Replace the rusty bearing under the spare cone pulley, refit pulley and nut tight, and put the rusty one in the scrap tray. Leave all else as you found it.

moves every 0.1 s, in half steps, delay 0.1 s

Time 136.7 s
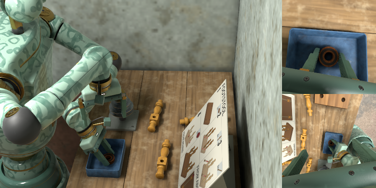C538 R462740520500600500404500473110e419692463 L458811549548587486473499404046e458755624

hold
hold
L500500500500500500510
L500500500500500500509
L500498500
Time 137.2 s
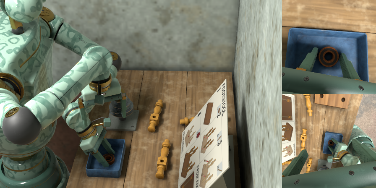C538 R462740520500600500404500473110e419692463 L458811549548587486473500404056e458755624

L500492502
L500478502
L500462500
L498450500
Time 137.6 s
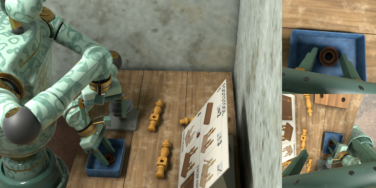C538 R462740520500600500404500473110e419692463 L458809549548587486473500404056e459754624

L500444500500500500525
L500430500
L500418500e516454493
L500422500e514454493
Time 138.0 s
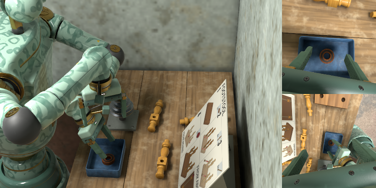C538 R462740520500600500404500473110e419692463 L458795549548587486473499404080e462748623

L500440500e509460494
L500466500e505476495
hold
hold
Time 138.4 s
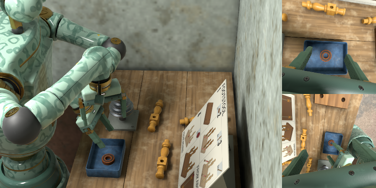C538 R462740520500600500404500473110e419692463 L458785549548587486473500404080e464740622

hold
hold
hold
hold
